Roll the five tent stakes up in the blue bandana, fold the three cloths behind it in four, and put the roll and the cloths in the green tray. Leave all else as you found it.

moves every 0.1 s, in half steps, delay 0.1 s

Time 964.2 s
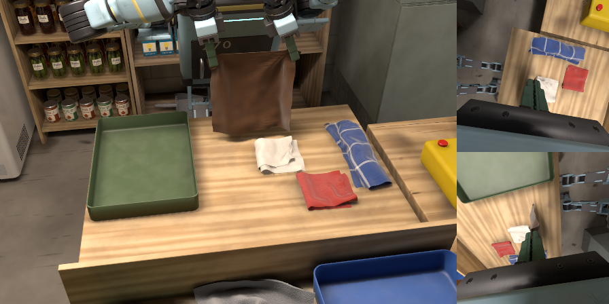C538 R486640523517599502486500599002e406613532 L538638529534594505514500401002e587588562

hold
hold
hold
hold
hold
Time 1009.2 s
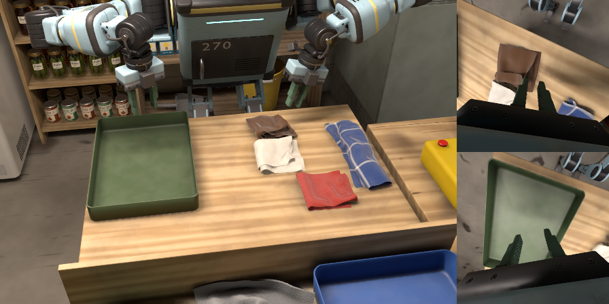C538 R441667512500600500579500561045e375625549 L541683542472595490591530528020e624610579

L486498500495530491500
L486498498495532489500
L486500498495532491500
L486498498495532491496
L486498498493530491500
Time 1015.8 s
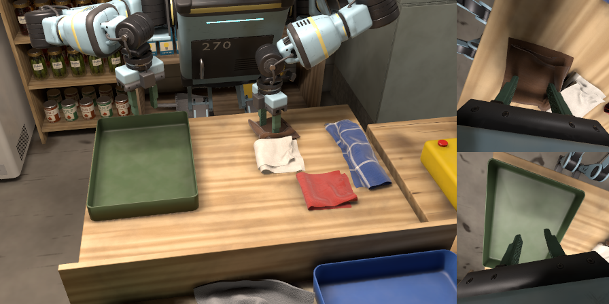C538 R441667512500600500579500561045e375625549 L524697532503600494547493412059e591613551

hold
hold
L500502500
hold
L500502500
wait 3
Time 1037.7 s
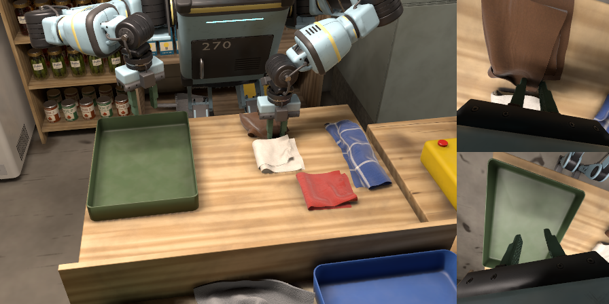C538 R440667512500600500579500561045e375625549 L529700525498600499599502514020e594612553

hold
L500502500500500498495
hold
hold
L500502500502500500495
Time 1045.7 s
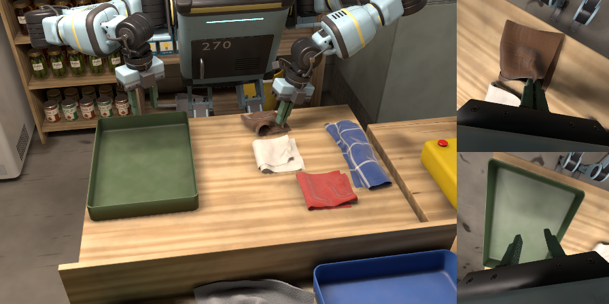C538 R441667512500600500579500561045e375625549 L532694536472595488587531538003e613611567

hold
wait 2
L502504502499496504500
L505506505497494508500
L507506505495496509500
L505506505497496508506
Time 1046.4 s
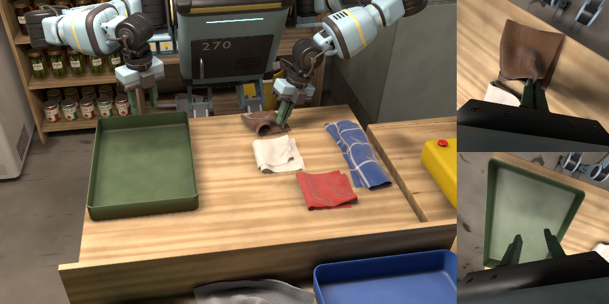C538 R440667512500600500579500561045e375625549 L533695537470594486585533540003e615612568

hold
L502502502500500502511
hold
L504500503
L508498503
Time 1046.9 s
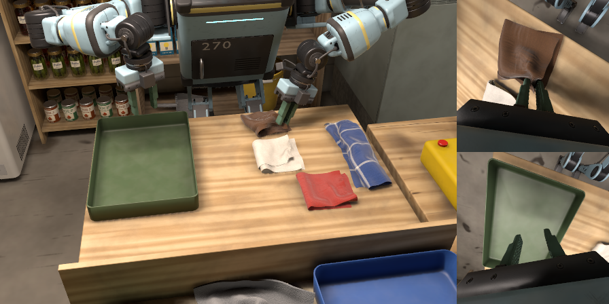C538 R441667512500600500579500561045e375625549 L534696537466593484583537540014e618614570

L512498504500500500504
L513496506
L513494508
L515490508e516504518
L515488508500500500504e519506521
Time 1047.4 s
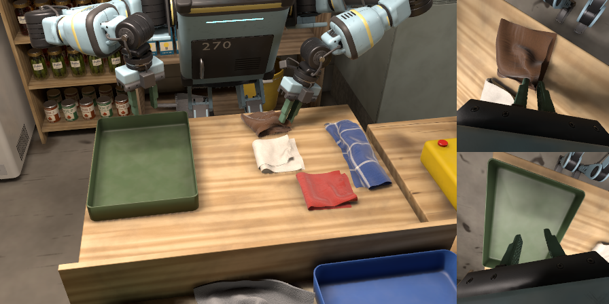C538 R441667512500600500579500561045e375625549 L537695539466593484583537541018e622614574

L515486508e515502520
L515486506
L510490503
hold
hold
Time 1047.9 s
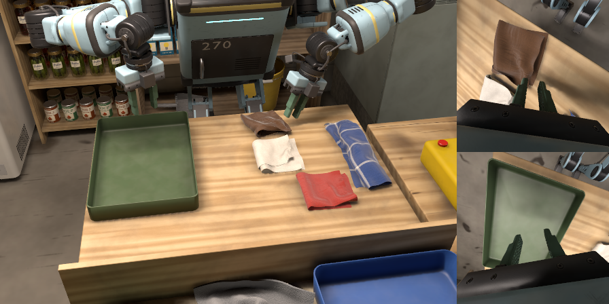C538 R441667512500600500579500561045e375625549 L540692541466593484583538540022e625614578

hold
hold
L516486498503504492514e505498507
L533470496506508485528e510498514
L539462495506508483500
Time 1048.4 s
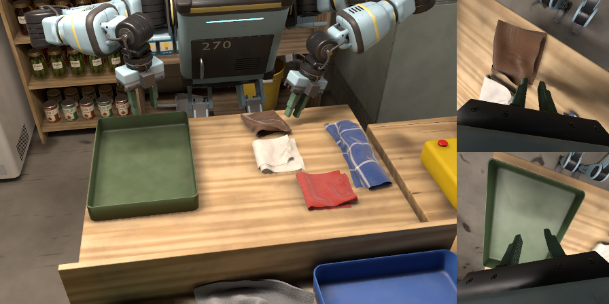C538 R440667512500600500579500561045e375625549 L543689540469594486586534539028e626614580

L539462493506510483528
L542462488506512483500
L545464482506514483514
L548464476506516485500e500498502
L550464475506516485513e502504500
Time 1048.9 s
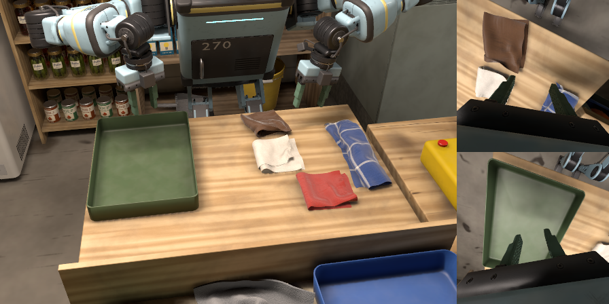C538 R440667512500600500579500561045e375625549 L554679537484598494594517531077e626611582

L550464475504514482500
L546466476504514484500
L528478486503508490500
L511492495501502496500
hold
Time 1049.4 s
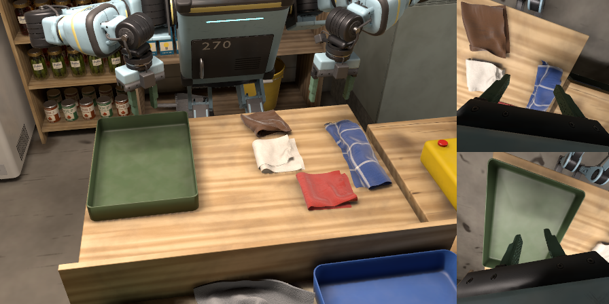C538 R440667512500600500579500561045e375625549 L564671532494600499598506521089e626610582

hold
B504500500
B516500500
B532500500
B545500499
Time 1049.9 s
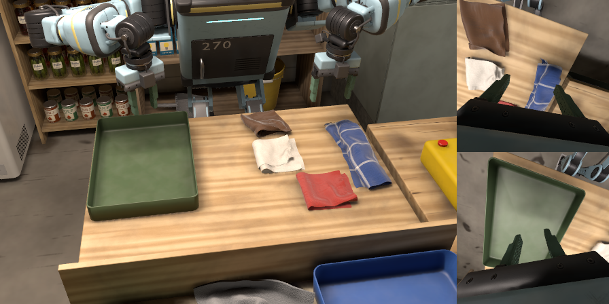C538 R441666509500600499579501561045e376625543 L565670529495600498598505521089e627609576

B551500499
B548500500
B538500500
B522500500
hold
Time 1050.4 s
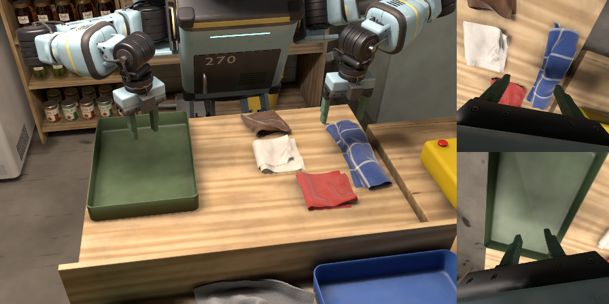C538 R444667483500600500579500561045e379625521 L568672503495600499598505521089e629609553

hold
hold
hold
hold
hold
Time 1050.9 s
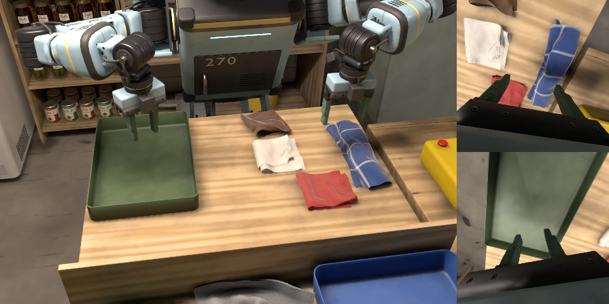C538 R444667484500600500579500561045e379625522 L568671504495600499598505521089e629609554

hold
R483498504500508500503 L518512504501504496500
R469496504500516500505 L535524507501506492503
R463494505500518500500 L541530508501506492500
R463494507500518500504 L537528507501508492500
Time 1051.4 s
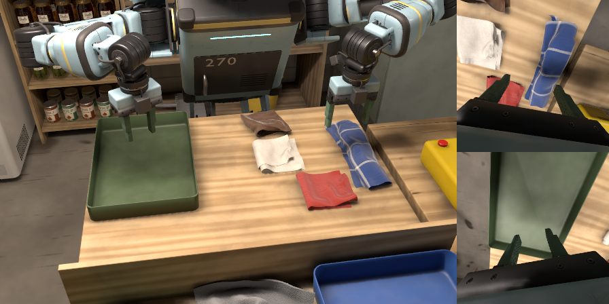C538 R441666484500600500583500556050e376625524 L572674504498600500598502519089e631611555

R461496507500518500500 L529528506501506492500
R461496505500518500503 L520526505
R463496505500518500500 L514526502501502496500
R463494507500518500503 L510526501
R463494507500518500500 L508526501500502498500e500506498
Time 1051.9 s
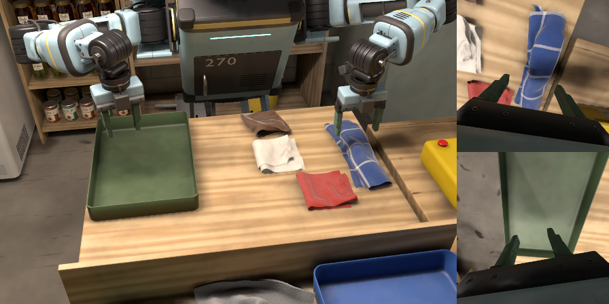C538 R430665486500600500592500540060e369627532 L580682506504600500599496514092e633615557

R465496505500518500500 L508526501501500496500e499502496
R479498503500512500500 L506516501
hold
R500500500
hold
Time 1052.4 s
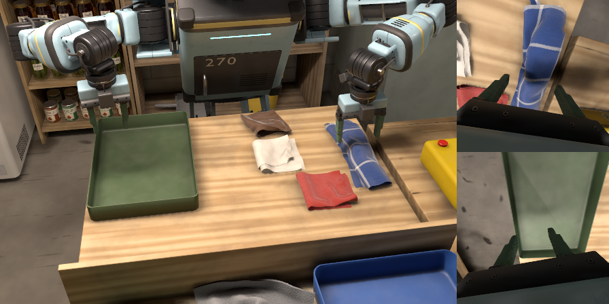C538 R424664487500600500595500530060e367627536 L581686506505600501599495514092e633616557

L500502500
L500514500500500502500
L498526500499500504500
L498530500499500506500
L500530502
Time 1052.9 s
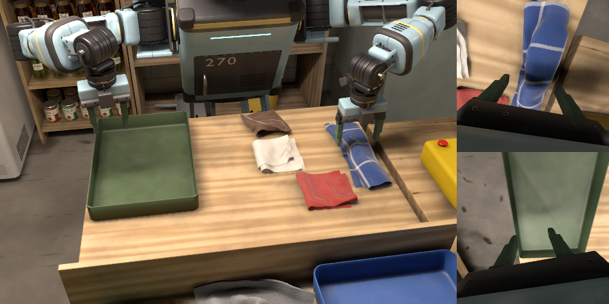C538 R424664487500600500595500530060e367627536 L581691506503600500599497514092e634618557

L500528500499500504500
L498524500
L498520500500500502500
L500518500500500502500
L500516500500500502500
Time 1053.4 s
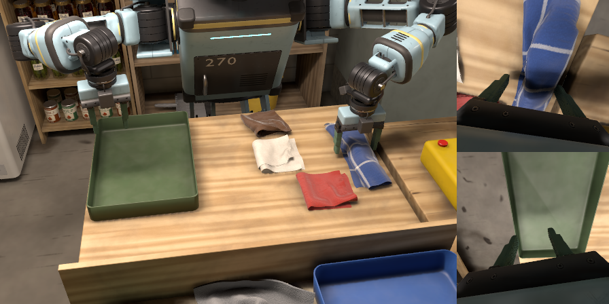C538 R424664487500600500595500530060e367627536 L581697506501600500599499514092e635622556

L500512500
L500510500
L500508500
hold
hold
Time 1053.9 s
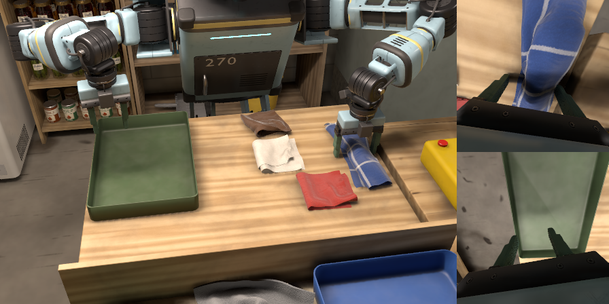C538 R424664487500600500595500530060e367627536 L581699506500600500599500514093e635623556

hold
L502502500500500500493
L504502501
L504502501500500502493
L506500501
L506500501500500500494e501494504
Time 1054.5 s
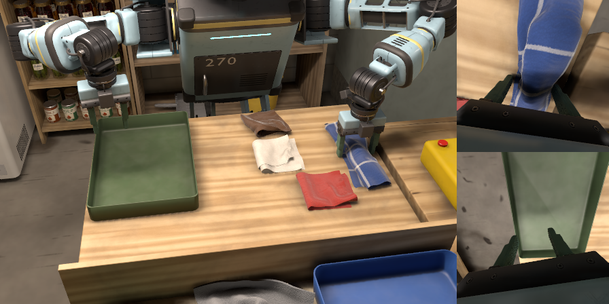C538 R424664487500600500595500530060e367627536 L582700506500600500599500514079e635623557

L504500501
L504500501500500500494
L504500501
L504500501500500500493
hold
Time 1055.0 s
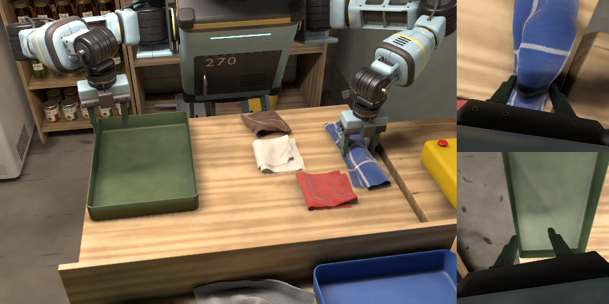C538 R424664487500600500595500530060e367627536 L583700506500600500599500514062e635622558

L500500500500500500493
hold
L500500500500500500493
hold
hold
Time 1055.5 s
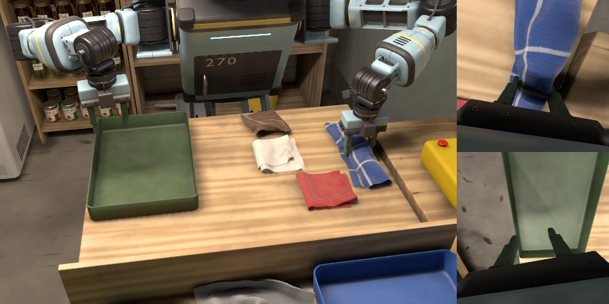C538 R424664487500600500595500530060e367627536 L583700506500600500599500514053e635622558

hold
L500500500500500500493
L500500500500500500504
L498500500500500502504
L496500499500500500493
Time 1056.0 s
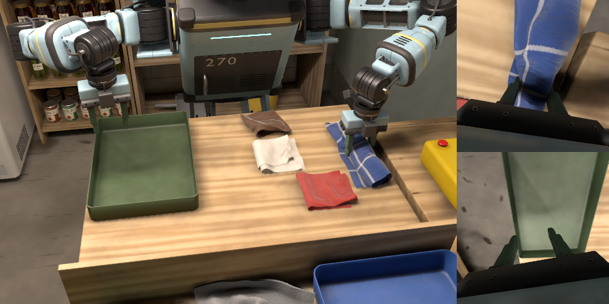C538 R424664487500600500595500530060e367627536 L583700506500600500599500514049e636622558

hold
hold
L500502500500500500493
hold
hold
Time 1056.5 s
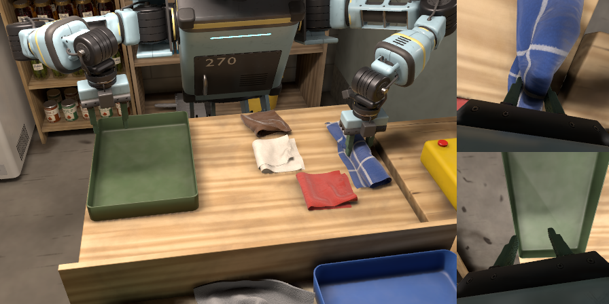C538 R424664487500600500595500530060e367627536 L583699506500600500599500514040e635622558

hold
L500502500500502500493
L500502500500502500504
hold
L502502500
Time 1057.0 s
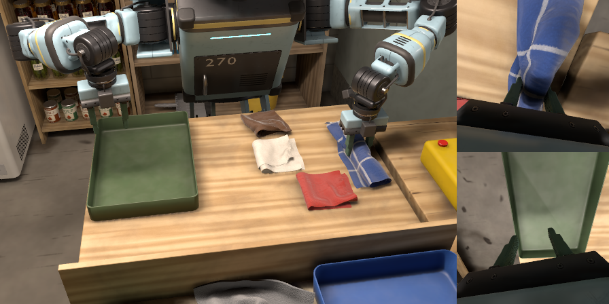C538 R424664487500600500595500530060e367627536 L583699506500600500599500514040e635622558

hold
hold
hold
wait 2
R467500502501500496500 L500498500
R435500503501500494500 L498492500
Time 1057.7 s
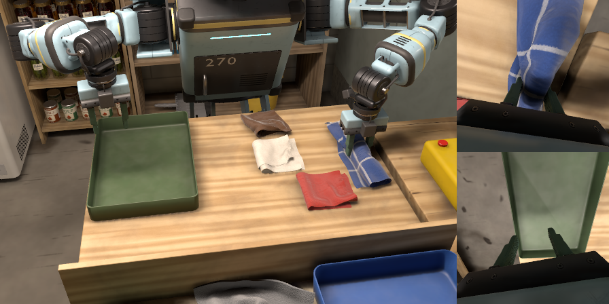C538 R423664487500600500595500531060e366628538 L583699506500600500599500514040e636622558

R423500506501500492500 L498488500
R425500506501500492500 L498488500
R425500506501500492500 L498488500
R425502506501500492500 L498486500
R425502506501500492500 L496480499
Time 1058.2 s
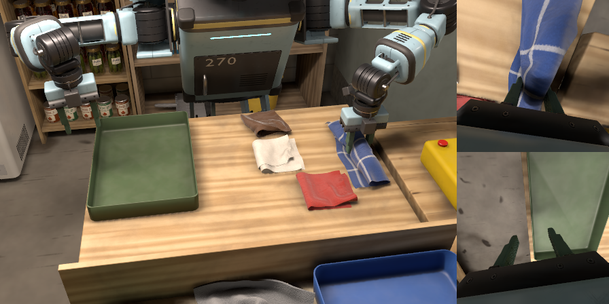C538 R405664488507600501595493530060e360631549 L583697506500600500599500513039e636622558

R425502506501500494500 L494474499
R425504506501500494500 L494470499
R425504506501500492500 L494468499
R427504506503500492500 L494468499
R431504505503500494500 L494470499e494480499
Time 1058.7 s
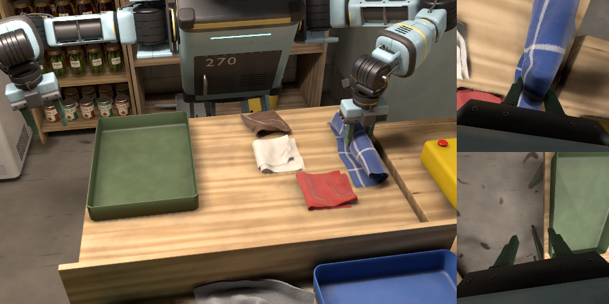C538 R382665490515599502594485530060e356634561 L581689506500600500599500513039e635619559

R457502502501500496500 L496482499
hold
R500500500
hold
hold
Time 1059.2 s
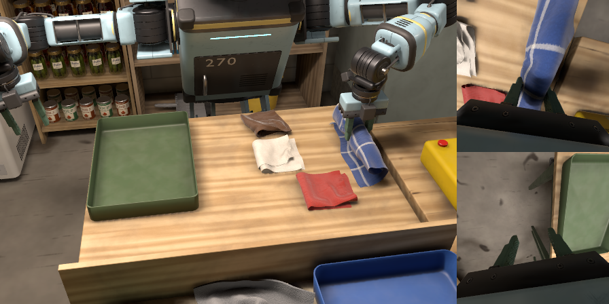C538 R374665490518598502594483530060e356634562 L580686506500600500599500513039e635617559

hold
hold
hold
hold
hold
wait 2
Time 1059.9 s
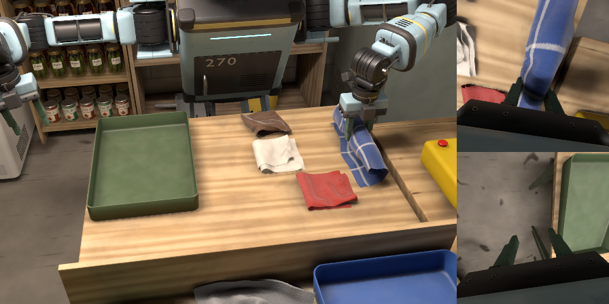C538 R374665490517598502594483530060e356634562 L580686506500600500599500513039e635617559

hold
hold
hold
hold
hold
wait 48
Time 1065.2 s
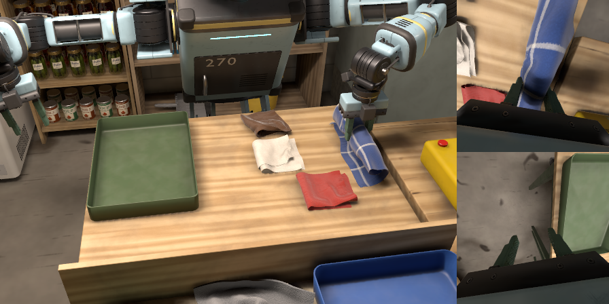C538 R374665490517598502594483530060e356634562 L580686506500600500599500513039e635617559

hold
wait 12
L496474499
L490450501
L484442500
L480448501
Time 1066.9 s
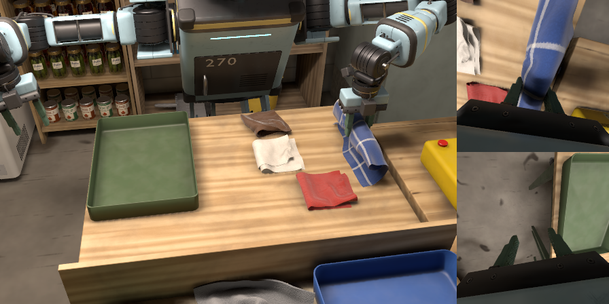C538 R374665490517598502594483530060e356634562 L579679506500600500599500513039e634614559

L474454498
L468460498
L462466499e477472479
L458468498500500498500
L456472498
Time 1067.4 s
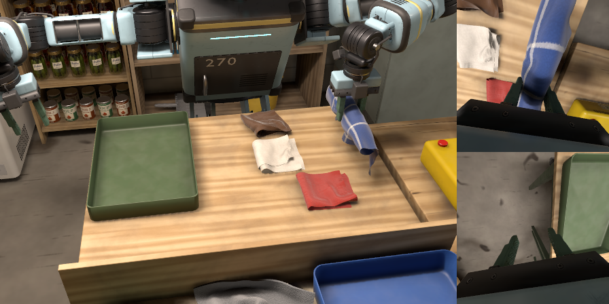C538 R374665490517598502594483530060e356634562 L570668506500600500599500513039e629607554

L452476498e476494468
L442482496e469498460
L434488495e460488456
L426492494e451478457
L422496494
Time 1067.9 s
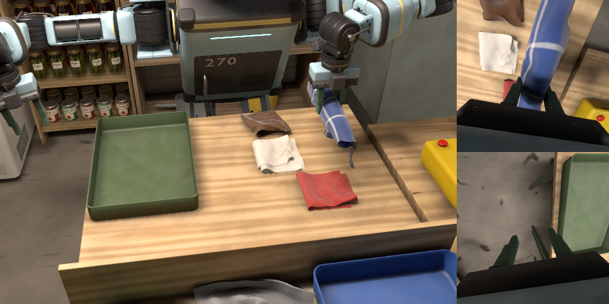C538 R374665490517598502594483530060e356634562 L555663505500600500599500513039e619604543

L422496494
L424496494
L424496496
L422496495e436484465
L422496494e434484469
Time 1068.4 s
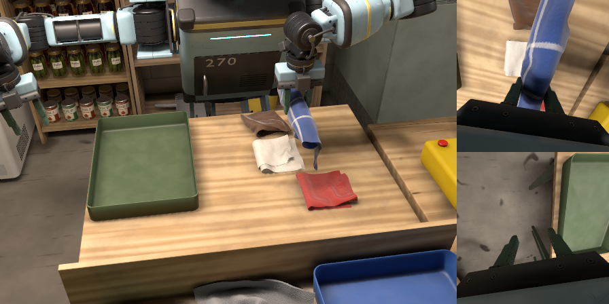C538 R374665490517598502594483530060e356634562 L533662503500600500599499513039e602600532

L428496494e437486473
L456498498
L484498500
hold
hold
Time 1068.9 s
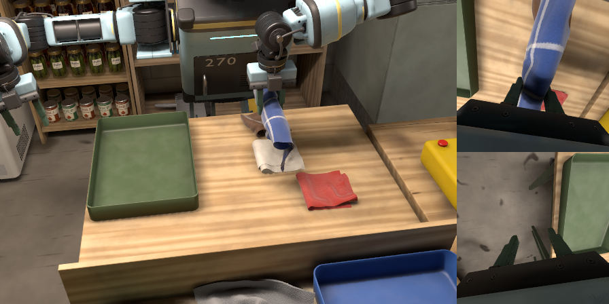C538 R374665490517598502594483530060e356634562 L521662502500600500599500513039e593598528

hold
hold
hold
hold
hold
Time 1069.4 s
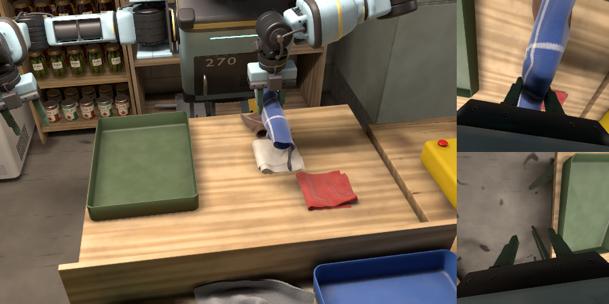C538 R374665490517598502594483530060e356634562 L521662502500600500599500513039e593598528

B500498500
B500496500
B500495500
B500493500
B500492500
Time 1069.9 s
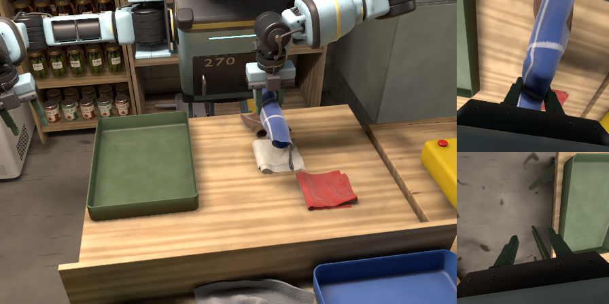C538 R372665490517598502594483530060e354634562 L519662502500600500599500513040e591598528

B500491500
B500491500
B500490500
B500490500
B500490500
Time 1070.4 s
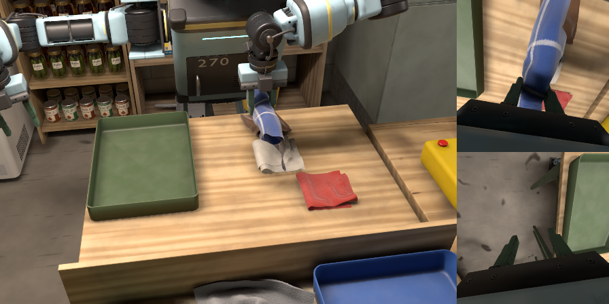C538 R368665490517598502594483530060e350634561 L515662502501600500599499513039e587598527

L500500500500500502493 B500490500
L500500500500500500500 B500500500
L500500500500500498493
hold
L504500501500500502493
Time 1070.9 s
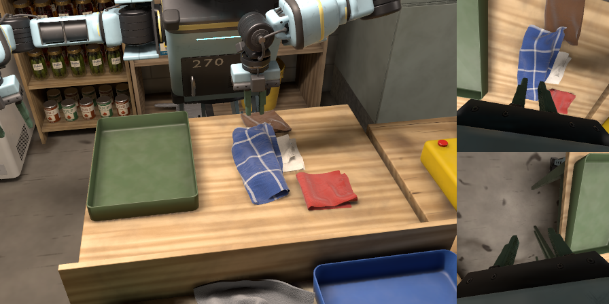C538 R366665489517598502594483530060e348634561 L513662501501600500599499513022e584598527

L494500499500500500500
L496500499500500500495
hold
hold
hold
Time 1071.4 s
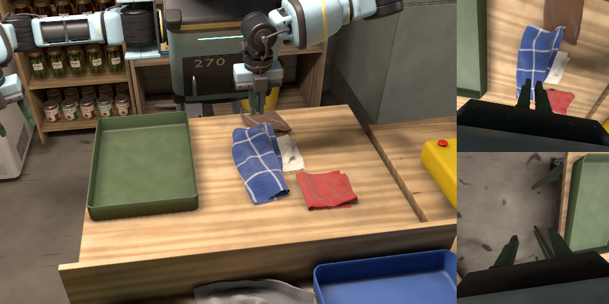C538 R366665489517598502594483530060e348634561 L513662501500600500599500513010e585598527

hold
hold
hold
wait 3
R536502501500502502503 L514514502499500510503
R572502502499502504507 L528528504497500522500
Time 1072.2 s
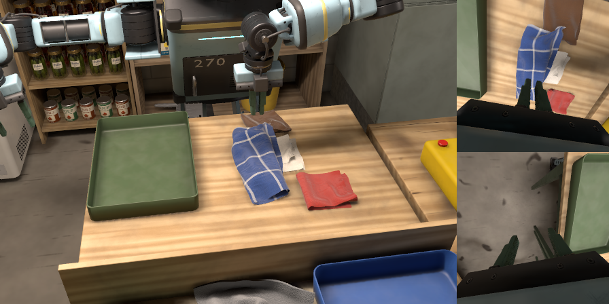C538 R366665489517598502594483530060e348634561 L513662501500600500599500513010e585598527

R589500502499502506500 L537534507497500526495
R588500504499502506503 L535532507497500526500
R584504503499504504500 L531532506497500524500
R582504503499504504504 L529534506497498524500
R582504503499502504500 L528534504497498522500
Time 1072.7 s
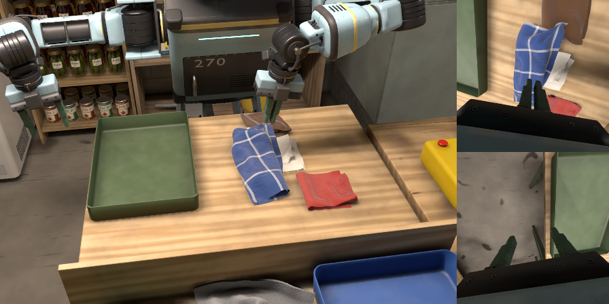C538 R390666490513599501595488527074e350633554 L522671503477597496596524513006e607612535

R583502501499502504504 L526536503497500522500
R581504501500504502500 L522536503497500522500e544538534
R579504501500504502503 L522536505497500520504
R578504503500504502500e523488449 L522536505497500520504
R579504501499504504504e528486445 L522538503499500520497
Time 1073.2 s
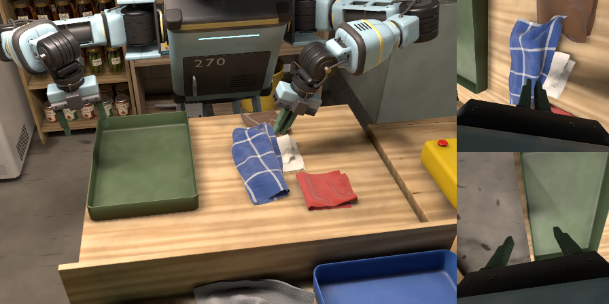C538 R410667491509600501596491525081e353632544 L528680504459591494590541512010e618620543

R579504501e532488444 L520536503497500520500
R576506502500502502504e536492442 L518534502497500520500
R574504502500502502500e538490445 L512528502498500514500
R570506501500502502503e541490447 L508524501499500506500
R568508501500502502500e543492447 L504524501499500504500
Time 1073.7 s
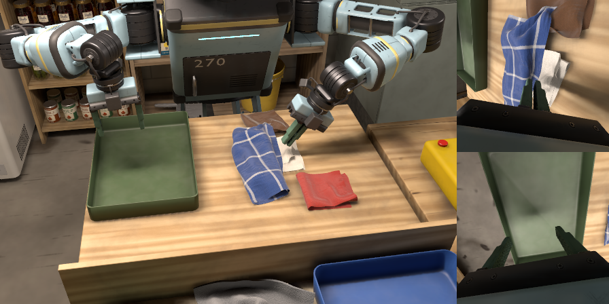C538 R431668491506600501597494522089e362629529 L533689505444583492582556511005e626631552

R568508501500502502504e547490450 L502524500
R568508501499502504500e547490450 L502520500500500502500
R568508501 L500518500500500502500
R568512503 L500516502
R568512503498502502500 L500512500
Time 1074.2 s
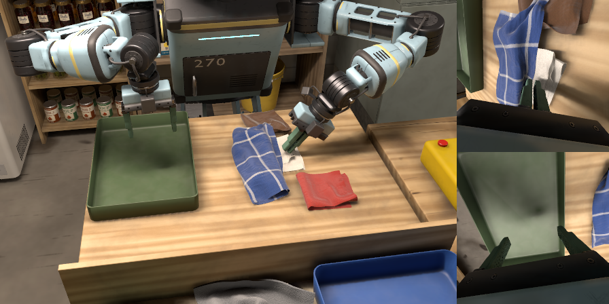C538 R452671492503600501598497520096e379627513 L534696505442581492580559511005e626635553

R568514505 L500508500
R568516505 L500506500
R568516505500500500500 L500506500
R568516505500502500500
R566516505e564498472 L500504500
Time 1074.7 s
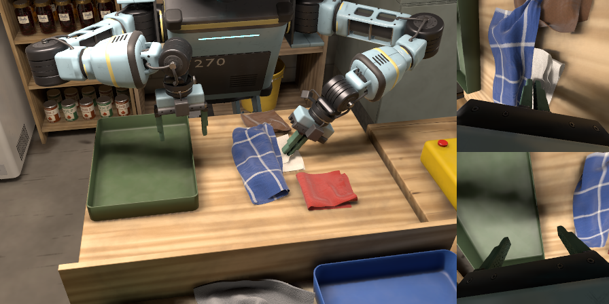C538 R470675493502600500598498519096e395627502 L533698505442581492580558511004e626636553

R564518505500500502500e562496476
R564516507
R564518507 L500504500
R562520506
R562518504
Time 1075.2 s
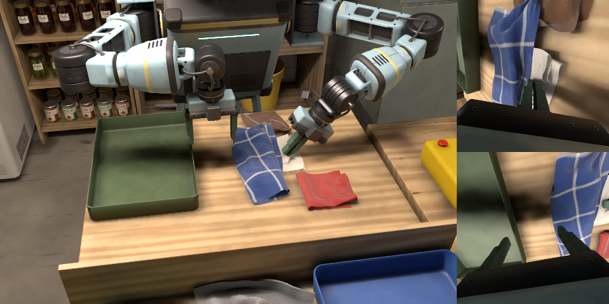C538 R486679495501600500598499519096e409628498 L534698505442581492580559511004e626635553

R564518505
R564518507500500502500
R564518507e565502495
R558516506e559500498
R536510503
